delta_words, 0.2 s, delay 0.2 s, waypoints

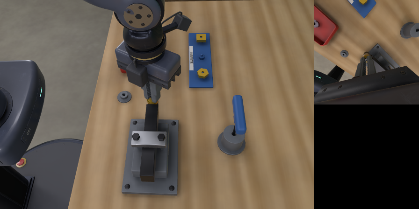R -38 465 353, 0 100 0, 85 -1 -53, 8. Base. Camera 559, -5 82 57, 100 6 0

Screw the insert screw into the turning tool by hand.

R left 2 near 1 cw 38 open 10 B500501500
